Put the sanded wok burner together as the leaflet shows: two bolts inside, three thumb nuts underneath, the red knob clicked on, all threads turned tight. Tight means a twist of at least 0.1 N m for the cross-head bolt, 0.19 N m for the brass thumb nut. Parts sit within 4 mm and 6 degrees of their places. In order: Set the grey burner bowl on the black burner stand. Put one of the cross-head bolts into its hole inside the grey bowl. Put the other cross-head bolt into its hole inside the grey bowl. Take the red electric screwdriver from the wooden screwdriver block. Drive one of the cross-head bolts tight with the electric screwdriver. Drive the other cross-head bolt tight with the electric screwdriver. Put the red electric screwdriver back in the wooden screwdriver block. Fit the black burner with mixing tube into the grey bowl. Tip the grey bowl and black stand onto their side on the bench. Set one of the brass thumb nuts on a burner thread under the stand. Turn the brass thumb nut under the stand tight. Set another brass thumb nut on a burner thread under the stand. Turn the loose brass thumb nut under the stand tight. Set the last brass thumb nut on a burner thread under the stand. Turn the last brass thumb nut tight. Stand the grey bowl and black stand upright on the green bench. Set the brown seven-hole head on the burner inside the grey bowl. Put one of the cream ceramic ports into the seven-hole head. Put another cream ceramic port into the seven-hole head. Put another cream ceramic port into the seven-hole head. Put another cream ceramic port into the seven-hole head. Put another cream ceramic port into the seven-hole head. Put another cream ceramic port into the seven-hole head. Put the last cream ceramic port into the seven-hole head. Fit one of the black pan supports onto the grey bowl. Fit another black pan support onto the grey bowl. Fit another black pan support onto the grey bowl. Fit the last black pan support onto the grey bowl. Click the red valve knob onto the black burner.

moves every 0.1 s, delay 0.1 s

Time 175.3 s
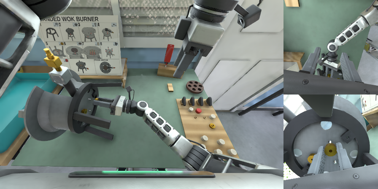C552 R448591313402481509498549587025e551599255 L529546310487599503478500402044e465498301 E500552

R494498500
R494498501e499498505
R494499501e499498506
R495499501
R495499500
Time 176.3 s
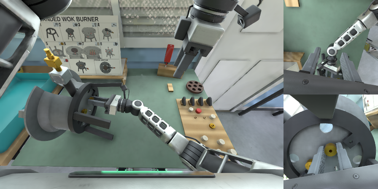C552 R442589313402481509498549587025e549598259 L529546310487599503478500402044e465498301 E500552

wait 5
R500500500499500500500
R499499501494499501500
R499499501486497502500
R498498501475495503500
R498498501465493504500
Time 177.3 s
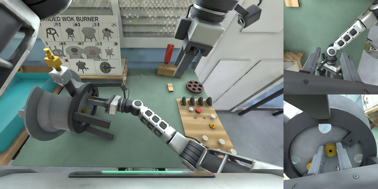C552 R442589313402481508496558582025e549598259 L529546310487599503478500402044e465498301 E500552

R498498501455492504500
R498499501448490505500e509496512
R498499501444490505500
R498499501444489505500
R498499501444489505500
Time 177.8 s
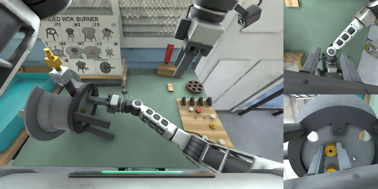C552 R442589313402481509482598512025e553597264 L529546310487599503478500402044e465498301 E500552

R498499501444489505500e509493515
R498499501443490505500
R498499501443490505500e505495510
R498500501444489505500e501498504
R498500501451490504510e497500499
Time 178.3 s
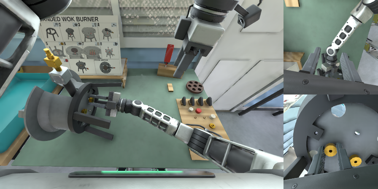C552 R442589313402481509482557420025e557594270 L529546310487599503478500402044e465498301 E500552

R498500501489498501507
R499500501530506498500
R500500500551510496500
R501500500555511495500
R500500500556511495500e493504489
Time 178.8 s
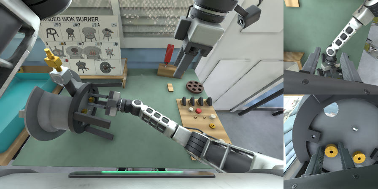C552 R442589313402481508482559421032e553596265 L529546310487599503478500402044e465498301 E500552

R501500500556511495500
R500500500555511495500
R500500499555511495500
R500500500556511495500e495502494
R501500500556511495500e500500499
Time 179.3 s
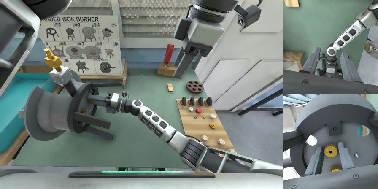C552 R442589313402481509482597513032e549598259 L529546310487599503478500402044e465498301 E500552

R501500500555511495500e501500501
R500500500555511495500e501500500
R500500500556511494500e500500500
R500500500556511494500e500500500
R500500500555510495500e500500500
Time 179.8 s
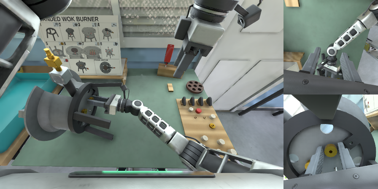C552 R442589313402481509501538592032e548598259 L529546310487599503478500402044e465498300 E500552

R500501500555510495500e499500500
R500500500556511495500e500500500
R500500500556511495500e501500501
R500500500556511495500e501500501
R500500500548509496468e500500500
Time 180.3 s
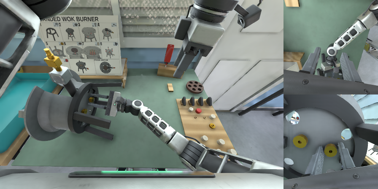C552 R442589313402481508518441579032e548598259 L529546310487599503478500402044e465498301 E500552

R500500500510502499500
R500500500469494503500
R500500501449490505500e509497510
R500500501445489505500
R500500501444489505500
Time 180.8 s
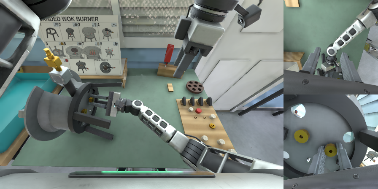C552 R442589313402481508518443580025e550597261 L529546310487599503478500402044e465498301 E500552

R500500501444489505500e510495512
R500500501444489505500
R500500501445489504500
R500500501445489504500e510494514
R500500501444490505500
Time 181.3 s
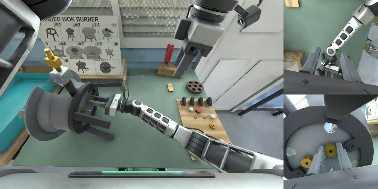C552 R442589313402481508500541591025e555595267 L529546310487599503478500402044e465498301 E500552

R500500501444490505500e502498503
R500500501444489505500e499500499
R500500501444489505500e500500500
R500500501445490505500e500500500
R500500501445490505500e500500499
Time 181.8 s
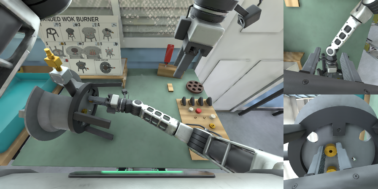C552 R442589313402481508482598511025e557594270 L529546310487599503478500402044e465498301 E500552

R500500501444489505500e499501499
R500500501444489505500
R500500501444490505500e501499501
R500500501445490505500e499500498
R500500501448490504500e499501498
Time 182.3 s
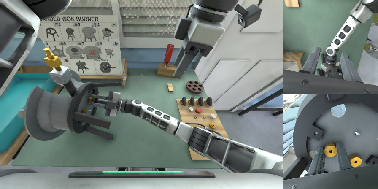C552 R442589313402481509482557420025e557594270 L529546310487599503478500402044e465498301 E500552

R500500501467494503500
R500500501487498501500
hold
hold
R500500501524505498510
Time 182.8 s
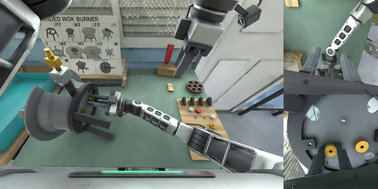C552 R442589313402481508490510401025e557594270 L529546310487599503478500402044e465498301 E500552

R500500501546509496507
R499500499555511495500e492506487
R500500499556511495500
R500500500556511495500
R500500499555510495500
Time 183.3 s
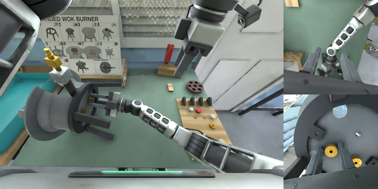C552 R442589314402481509480574436032e553596265 L529546310487599503478500402044e465498301 E500552

R500500500555510495500e492502490
R500500500556511495500
R500500500556511495500e493502492
R499500499555511495500e498501498
R500500500555511495500e500500501
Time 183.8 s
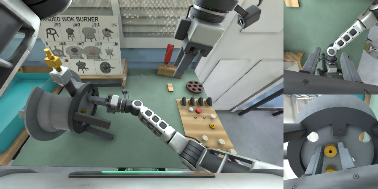C552 R442589313402481509485593534032e548598259 L529546310487599503478500402044e465498301 E500552

R500500500556511495500e500500500
R500500500556511495500e499500500
R500500500555511495500e500500500
R500500500555511495500e500500500
R500500500556511494500e500500500
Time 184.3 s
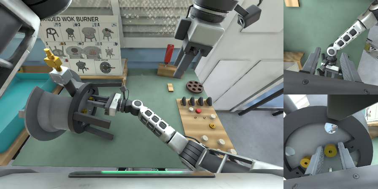C552 R442589313402480509505519598032e548598259 L529546310487599503478500402044e465498301 E500552

R500500500556511494500e500500500
R500500500556511495500e500500500
R500501500556510495500e501500501
R500500500548509496468e500500501
R500500500510502499500
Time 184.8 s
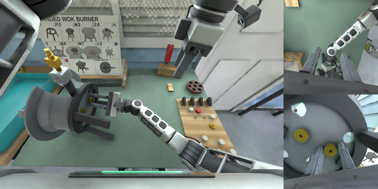C552 R442589313402481508520426564032e548598259 L529546310487599503478500402044e465498301 E500552

R500500500469494503500
R500499500448490505500e509497510
R500499500444489505500
R500499500445489505500
R500499501445489505500e510495513
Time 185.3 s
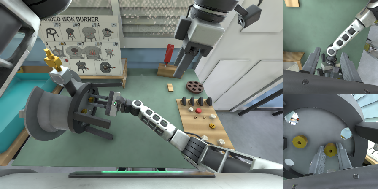C552 R442589313402481508516461591025e551597262 L529546310487599503478500402044e465498300 E500552

R500499501444489505500
R500499501444489505500
R500499501445489505500
R500499501445490505500
R500499501444490505500e503497505
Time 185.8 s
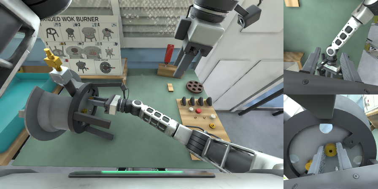C552 R442589313402481508495558581025e556595268 L529546310487599503478500402044e465498301 E500552

R500500501444489505500e500499501
R500500502445489505500e499500500
R500500502445490505500e499501500
R500500502444490505500e500500500
R500500502444490505500e500500500
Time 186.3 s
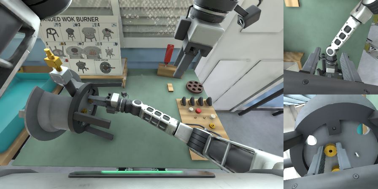C552 R442589313402481508480598491025e556594270 L529546310487599503478500402044e465498301 E500552

R500500502444490505500e499500500
R500500502444490505500e499501499
R500501502444490505500e500500501
R500501501452491504510e500500501
R500501501490498500507
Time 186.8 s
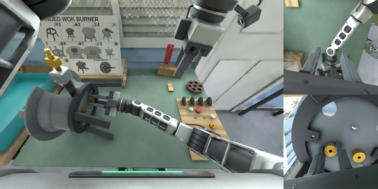C552 R442589313402481509484539409025e557594270 L529546310487599503478500402044e465498301 E500552

R500500501531506497500
R499500500552510496500
R499500499555511495500
R500501500555511495500
R500500500556511495500e492504489
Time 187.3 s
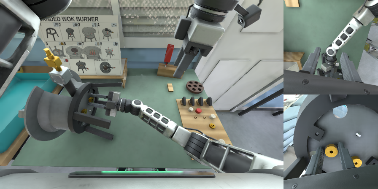C552 R442589313402481509480574436032e553596265 L529546310487599503478500402044e465498301 E500552

R500500500556511495500
R500499500555511495500
R500500500555511495500e493502492
R500500499556511495500e497500497
R500501500556511495500e500499500
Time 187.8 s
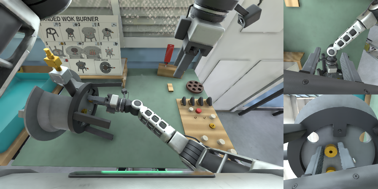C552 R442589314402481509485593534032e548598259 L529546310487599503478500402044e465498301 E500552

R500501500555511495500e500500501
R500500500555511494500e500500500
R500500500556511494500e500500500
R500500500556510495500e500500501
R500500500555510495500e500500501
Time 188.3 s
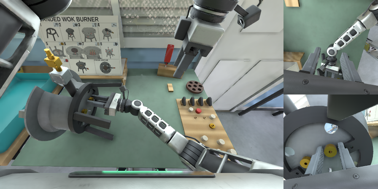C552 R442589313402481509505519598032e548598259 L529546310487599503478500402044e465498301 E500552

R500499500555511495500e500500500
R500500500556511495500e500500499
R500501500556511495500e500500500
R500500500552510495500e500500500
R500500500533506497500
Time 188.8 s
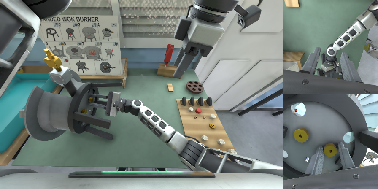C552 R442589314402481509520426564032e548598259 L529546310487599503478500402044e465498301 E500552

hold
R500500500502501500500
hold
hold
R500500500477495502468
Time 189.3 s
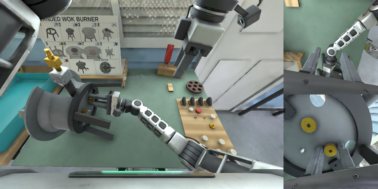C552 R442589313402481509521410538032e548598259 L529546310487599503478500402044e465498301 E500552

R500500500454491504500e508498509
R500500501445489505500
R500500501445489505500e510496513
R500500501444489505500
R500500501444489505500
